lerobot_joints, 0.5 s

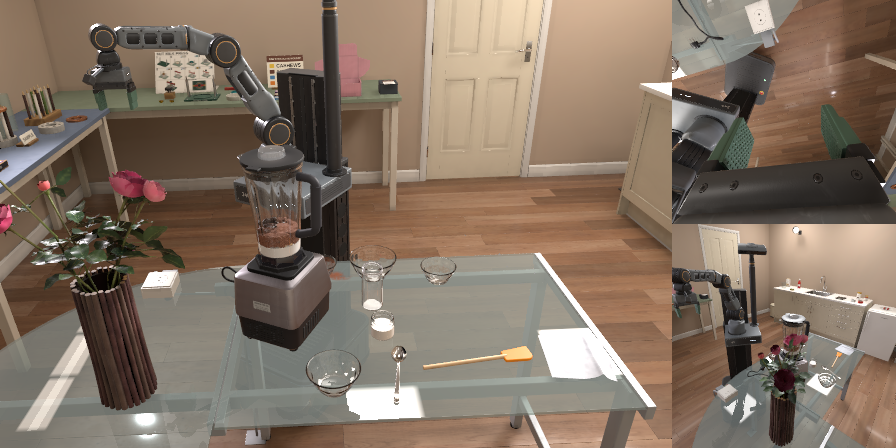R joints 30 21 64 0 96 -60, 473 -238 558, -1 0 -100, 50 -86 -1, 82. Torso joints 587. Base. Camera 1434 1140 927, -75 -49 -45, -53 85 -3
{"j1.pos": 29.9, "j2.pos": 21.2, "j3.pos": 63.7, "j4.pos": -0.2, "j5.pos": 95.8, "j6.pos": -60.2, "grip.pos": 87, "t1.pos": 586.8, "forward.pos": 0.0, "left.pos": 0.0, "turn_left.pos": 0.0}

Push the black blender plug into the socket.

{"j1.pos": 25.7, "j2.pos": 16.4, "j3.pos": 75.4, "j4.pos": -6.3, "j5.pos": 89.1, "j6.pos": -50.2, "grip.pos": 48, "t1.pos": 586.8, "forward.pos": 0.0, "left.pos": 0.0, "turn_left.pos": 0.0}
